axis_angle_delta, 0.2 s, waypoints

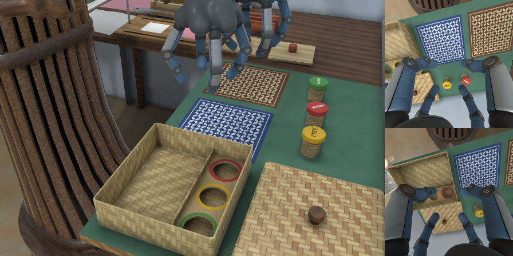R 548 -53 266, 0 -1 -100, 74 68 0, 85, tips 0 -54 179, 51 0 179, 0 51 179, -51 0 179. L 557 155 266, 1 0 -100, -70 72 0, 85, tips 0 54 179, 51 0 179, 0 -51 179, -51 0 179. Base. Camera 906 -661 648, -44 67 -60, 84 55 0

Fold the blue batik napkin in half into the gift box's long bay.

right position: -0.1 0.5 0.0; rotation: 0.52 -0.18 -0.84 0.8; gripper: 8.5; thumb: 0.0 0.2 0.0; index: 0.1 0.0 0.0; middle: 0.0 0.1 0.0; ring: -0.1 0.0 0.0
left position: -0.2 0.0 0.1; rotation: 0.09 0.11 -0.99 2.3; gripper: 8.5; thumb: 0.0 -0.2 -0.1; index: 0.1 0.0 0.0; middle: 0.0 -0.1 0.0; ring: -0.1 0.0 0.0
base: 0.0 0.0 0.0
